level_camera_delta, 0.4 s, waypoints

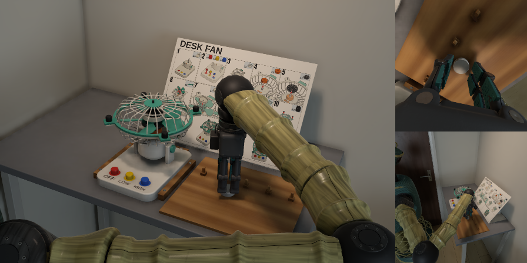R 100 678 978, 1 100 0, -2 0 -100, 43. Camera 1543, 2 49 87, 100 -4 0

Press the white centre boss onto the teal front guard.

R499514500500500500500
